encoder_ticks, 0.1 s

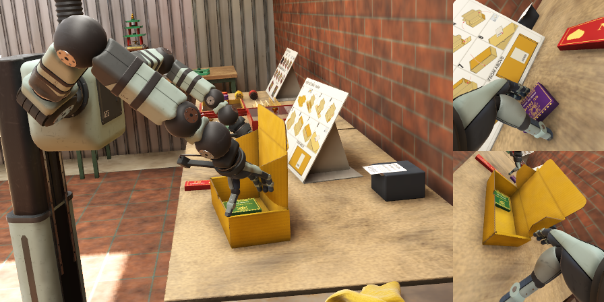R joints 131 43 11 101 -7 -26 -88, 501 -233 131, 4 8 -100, 43 90 9, 81, tips 12 -26 94, 18 105 94, 4 106 95, -11 105 92. L joints 128 84 14 99 12 5 -87, 449 461 14, 6 0 -100, -99 10 -6, 80, tips 12 7 104, 18 -84 106, 3 -86 106, -11 -86 102. Torso joints 742. Base. Camera 679 -1339 537, -18 95 -25, 98 17 -7
3541,2536,2179,3203,1970,1752,1042,81,12,-26,94,18,105,94,4,106,95,-11,105,92,3507,3000,2213,3172,2185,2107,1064,80,12,7,104,18,-84,106,3,-86,106,-11,-86,102,742,0,0,2048

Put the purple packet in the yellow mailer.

3541,2536,2179,3203,1969,1752,1042,81,13,-26,93,18,105,94,4,106,95,-11,105,92,3506,3000,2213,3171,2185,2107,1064,78,12,5,104,18,-85,105,3,-85,105,-11,-85,102,742,0,0,2048
